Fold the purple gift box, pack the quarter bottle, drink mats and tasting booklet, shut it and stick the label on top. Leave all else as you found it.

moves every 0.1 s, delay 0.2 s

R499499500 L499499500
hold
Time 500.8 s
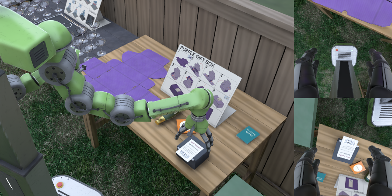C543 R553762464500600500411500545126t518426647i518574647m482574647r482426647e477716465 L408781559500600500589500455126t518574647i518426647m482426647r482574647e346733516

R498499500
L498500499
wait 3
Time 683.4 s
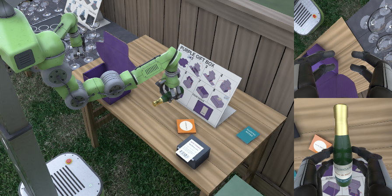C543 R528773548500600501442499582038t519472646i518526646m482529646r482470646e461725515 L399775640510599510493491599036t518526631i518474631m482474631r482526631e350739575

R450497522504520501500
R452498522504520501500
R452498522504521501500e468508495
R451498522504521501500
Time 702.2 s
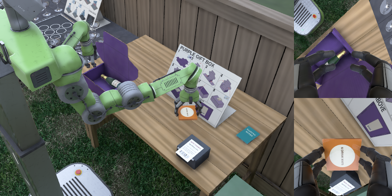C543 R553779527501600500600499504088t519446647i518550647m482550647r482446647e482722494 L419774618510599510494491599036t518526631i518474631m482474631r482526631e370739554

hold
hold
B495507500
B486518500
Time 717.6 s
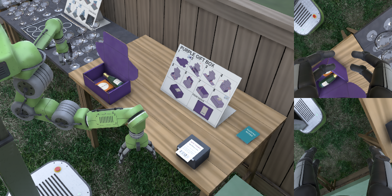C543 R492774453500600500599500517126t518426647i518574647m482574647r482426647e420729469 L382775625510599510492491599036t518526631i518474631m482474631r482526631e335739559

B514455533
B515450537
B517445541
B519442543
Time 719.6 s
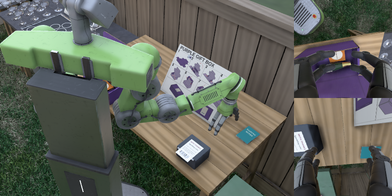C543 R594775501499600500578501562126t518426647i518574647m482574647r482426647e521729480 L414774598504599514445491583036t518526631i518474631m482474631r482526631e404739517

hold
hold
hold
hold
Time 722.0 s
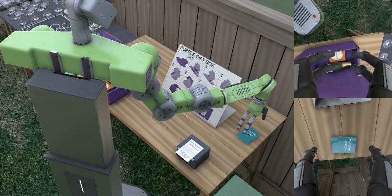C543 R632785512500600500578501562126t518426647i518574647m482574647r482426647e558724491 L414774598504599514445491583036t518526631i518474631m482474631r482526631e404739517

R501533499
R499528499
R499523499
R499513499
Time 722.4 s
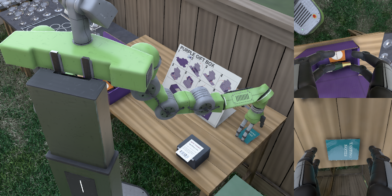C543 R633801512499600500579501561126t518426647i518574647m482574647r482426647e559729491 L414774598504599514445491583036t518526631i518474631m482474631r482526631e404739517

hold
hold
Rt500503500i500497500m500497500r500503500
Rt500509500i500491500m500491500r500509500
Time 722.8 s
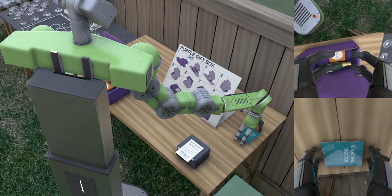C543 R633808511500600500579500561126t518426647i518574647m482574647r482426647e560731491 L414774598504599514445491583036t518526631i518474631m482474631r482526631e404739517

Rt500512500i500488500m500488500r500512500
Rt500511500i500489500m500488500r500511500
R498500500t500509500i500489500m500489500r500511500
Rt500507500i500488500m500488500r500511500
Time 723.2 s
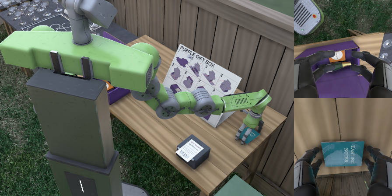C543 R633808511500600500579500561115t518435647i518565647m482564647r482435647e560731491 L414774598504599514445491583036t518526631i518474631m482474631r482526631e404739517

Rt500505500i500489500m500495500r500510500
Rt500496500i500498500m500498500r500501500
Rt500501502i500491502m500490502r500510502
Rt500508502i500483502m500481502r500518502
Rt500513502i500476501m500476501r500525501
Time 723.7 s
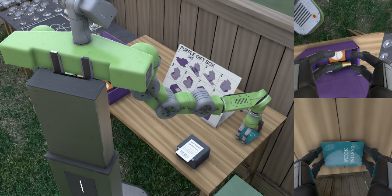C543 R633808511500600500579500561103t518440647i518558646m482559646r482441646e559731491 L414774598504599514445491583036t518526631i518474631m482474631r482526631e404739517

hold
hold
hold
Ri500479501
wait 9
R498499499
R498492499
R499483499
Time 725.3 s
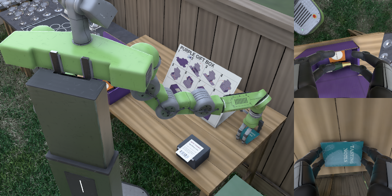C543 R633807512500600500579500561100t518440648i518556647m482556647r482441647e559731491 L414774598504599514445491583036t518526631i518474631m482474631r482526631e404739517

R500472500e499495500
R499464500
R499458499
R498456499
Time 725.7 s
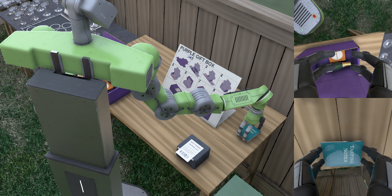C543 R633799512500600500579500561100t518440648i518556647m482556647r482441647e558730491 L414774598504599514445491583036t518526631i518474631m482474631r482526631e404739517

R499454499
R499457500
R499473499
R499489500
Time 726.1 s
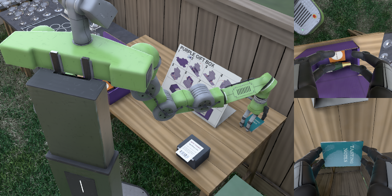C543 R633781511501600500579499561100t518440648i518556647m482556647r482441647e558724491 L414774598504599514445491583036t518526631i518474631m482474631r482526631e404739517

hold
hold
R499498499
B498506496
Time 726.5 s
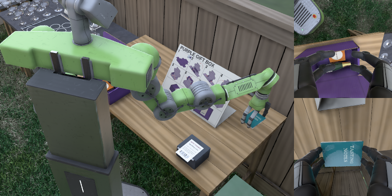C543 R633777512500600500579500561100t518440648i518556647m482556647r482441647e558720491 L414774598504599514445491583036t518526631i518474631m482474631r482526631e404739517

B494517490
B490529484
B486540478
B484549473
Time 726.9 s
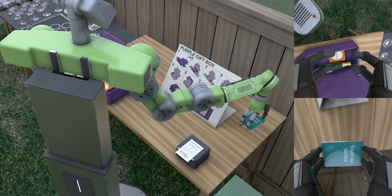C543 R630778508499600500580501560100t518440648i518556647m482556647r482441647e555720489 L413774598503599514447490584036t518526631i518474631m482474631r482526631e401739518

B482555469
B481559467
B480561465
B480561466
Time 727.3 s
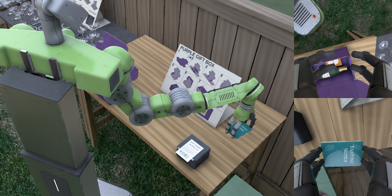C543 R608776492500600500585500553100t518440648i518556647m482556647r482441647e535720480 L399774600505599513454491588036t518526631i518474631m482474631r482526631e384739521

B481557468
B483551471
B486544475
B489534481
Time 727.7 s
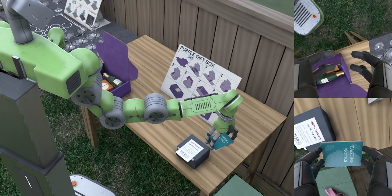C543 R583776475500600500590500544100t518440648i518556647m482556647r482441647e510720471 L386774604507599513463491592036t518526631i518474631m482474631r482526631e363739526

B492522487
B496510494
hold
hold
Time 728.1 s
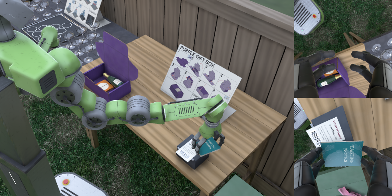C543 R569776468500600500592500539100t518440648i518556647m482556647r482441647e493720466 L379775607508599512467491594036t518526631i518474631m482474631r482526631e350739531

hold
hold
hold
hold
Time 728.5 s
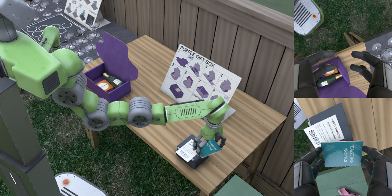C543 R571777468500600500592500539100t518440648i518556647m482556647r482441647e493720466 L381774606507599512468491594036t518526631i518474631m482474631r482526631e350739531

hold
hold
R484499515500493500500
R467498532500487500500
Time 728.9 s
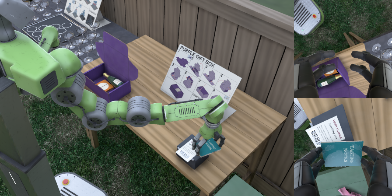C543 R570776468500600500592500540100t518440648i518556647m482556647r482441647e493720466 L379774606507599512467491594036t518526631i518474631m482474631r482526631e350739531

R458497539500484500500
R458496539500484500500
R459498538500484501500
R460499537500484501500
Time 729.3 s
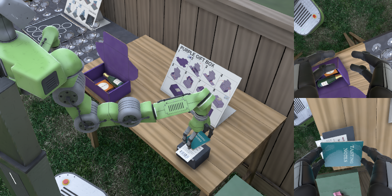C543 R557776480501600500583499556100t518440648i518556647m482556647r482441647e482724471 L380774606507599512467491594036t518526631i518474631m482474631r482526631e350739531

R461500538500484502500
R460499538500484502500
R460498538501484501500
R460498538501484501500
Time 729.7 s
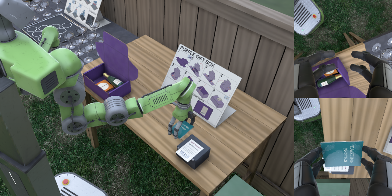C543 R540776496501600499568500573100t518440648i518556647m482556647r482441647e468728475 L380774606507599512467491594036t518526631i518474631m482474631r482526631e350739531

R459498538500484501500
R460499538500484501500
R461499538500483501500
R460498538500483501500
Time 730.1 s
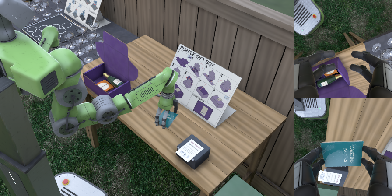C543 R523775512501600499549500587100t518440648i518556647m482556647r482441647e456729478 L380774606507599512467491594036t518526631i518474631m482474631r482526631e350739531

R460498538500484501500
R460499538501484501500
R459498537501484501500
R458499536500484501500
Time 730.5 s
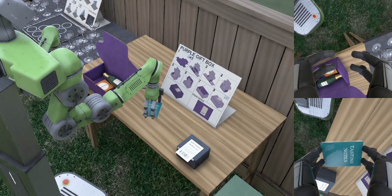C543 R506775529501600499527500596100t518440648i518556647m482556647r482441647e448729481 L380774606507599512467491594036t518526631i518474631m482474631r482526631e350739531

R458498535500484501500
R458499535501484501500
R459498535501484501500
R459498535500484501500
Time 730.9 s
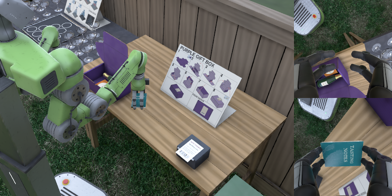C543 R488774544501600499503501600100t518440648i518556647m482556647r482441647e443730484 L380774606507599512467491594036t518526631i518474631m482474631r482526631e350739531

R458498535500484501500
R458499535501484501500
R459498535501484501500
R459498535501484501500
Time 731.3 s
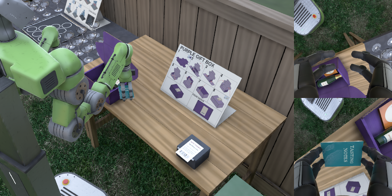C543 R470774559501600499479501598100t518440648i518556647m482556647r482441647e440729490 L380774606507599512467491594036t518526631i518474631m482474631r482526631e350739531

R459498534501485501500
R458498534501485500500
R459498534501484500500
R459498535501484501500
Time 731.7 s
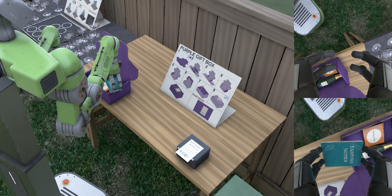C543 R452774574500600499457501590100t518440648i518556647m482556647r482441647e437727499 L379775606507599512467491594036t518526631i518474631m482474631r482526631e350739531

R462499534501484501500r500526501
R467502534501485500500
R480509532501489500500
R493513529501493501500
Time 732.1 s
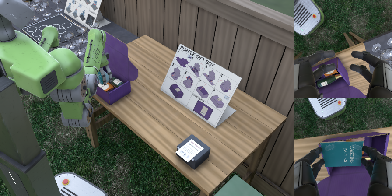C543 R435774589500600499437501578100t518440648i518556647m482556647r482441647e432724512 L379775606507599512467491594036t518526631i518474631m482474631r482526631e350739531

R500510517502496501500
hold
hold
hold
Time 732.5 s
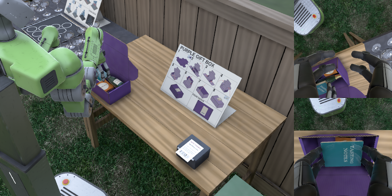C543 R431778599500600499430501571100t518440648i518556647m482556647r482441647e430723523 L379775607507599512467491594036t518526631i518474631m482474631r482526631e350739531

hold
Re500517505
R501500499
R502500499
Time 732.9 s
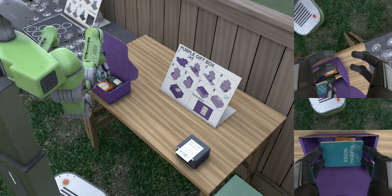C543 R431778599500600500430500571100t518440648i518556647m482556647r482441647e430724522 L379774606507599512467491594036t518526631i518474631m482474631r482526631e350739531

hold
hold
R500499498
hold
R502508501
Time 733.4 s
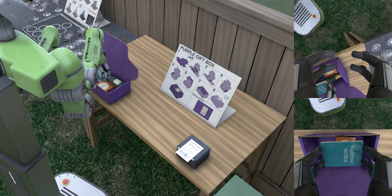C543 R432778599500600500430500571100t518440648i518556647m482556647r482441647e430724522 L379775606507599512467491594036t518526631i518474631m482474631r482526631e350739531

R507524504
R508536505
R505541503
R501537500
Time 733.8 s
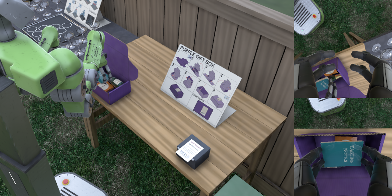C543 R433785600500600499430500571100t518440648i518556647m482556647r482441647e431726523 L379775606507599512467491594036t518526631i518474631m482474631r482526631e350739531

R500529498
R500521498
R500518498
R500512499
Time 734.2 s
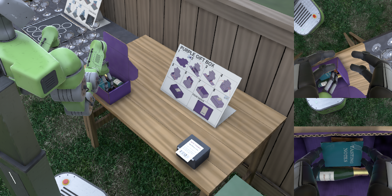C543 R434800601500600499430500571100t518440648i518556647m482556647r482441647e431731524 L379775607507599512467491594036t518526631i518474631m482474631r482526631e350739531

R500505499
hold
hold
Rt500506501i500490501m500489501r500513502
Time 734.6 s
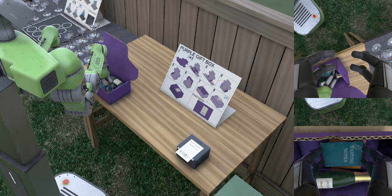C543 R434804601499600500430499571100t518440648i518556647m482556647r482441647e431733524 L379774606507599512467491594036t518526631i518474631m482474631r482526631e350739531

Rt500499500i500500501m500500501r500500501
Ri500501500m500501500r500499500
Rt500499500i500502500m500502500r500499500
Rt500498500i500502500m500502500r500498500
Rt500497500i500502500m500502500r500498500
Rt500496500i500507500m500507500r500496500
Ri500508500m500507500r500498500
Rt500499499i500508499
Rt500501499i500503499m500501499
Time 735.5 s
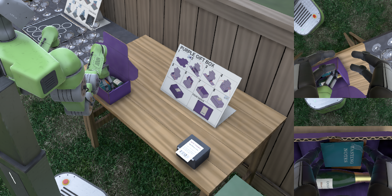C543 R434804601500600500430500571109t518435648i518560647m482561647r482437647e431734524 L379775606507599512467491594036t518526631i518474631m482474631r482526631e350739531

Ri500499500m500499500
Ri500498500
hold
hold
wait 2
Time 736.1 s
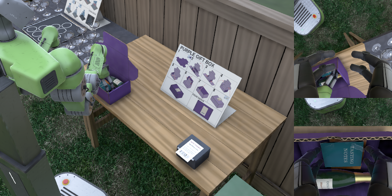C543 R434804601500600500430500571114t518435647i518565647m482565647r482435647e431734524 L379775606507599512467491594036t518526631i518474631m482474631r482526631e350739531

R500493499
R500481499
R500468498
R501459498
R499454497
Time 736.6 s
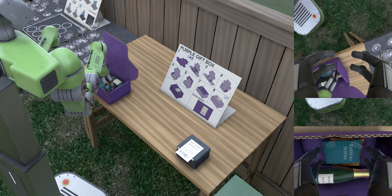C543 R434799601500600500430500571114t518435647i518565647m482565647r482435647e431732524 L379775607507599512467491594036t518526631i518474631m482474631r482526631e350739531

R496453495
R489456489
R481461481
R481472480
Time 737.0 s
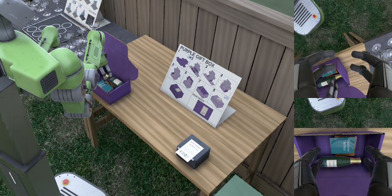C543 R433780600500600501430499571114t518435647i518565647m482565647r482435647e431725522 L379775606507599512467491594036t518526631i518474631m482474631r482526631e350739531

R490486488
hold
hold
hold
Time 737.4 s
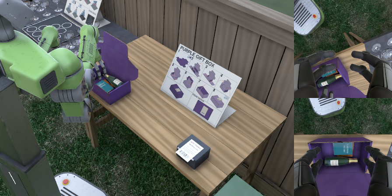C543 R427770594500600501430499571114t518435647i518565647m482565647r482435647e428721517 L379774606507599512467491594036t518526631i518474631m482474631r482526631e350739531

B499503499
B496510494
B492521487
B489532481
